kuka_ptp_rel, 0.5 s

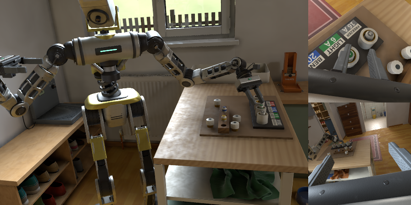R joints 3 45 48 119 -49 88 -33, 314 -298 388, 36 93 -7, 93 -37 -1, 110. L joints -16 36 55 95 -116 72 -35, 350 609 95, 73 5 -68, 7 -100 0, 34. Torso joints 397. Base. Camera 1417 -118 599, -91 21 -36, 26 96 -9

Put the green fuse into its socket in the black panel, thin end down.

R: PTP_REL {A1 0.13, A2 0.17, A3 -0.33, A4 0.20, A5 -0.15, A6 -0.33, A7 0.15}
L: PTP_REL {A1 0.11, A2 -1.57, A3 -1.54, A4 -2.17, A5 -0.26, A6 -2.66, A7 -2.48}
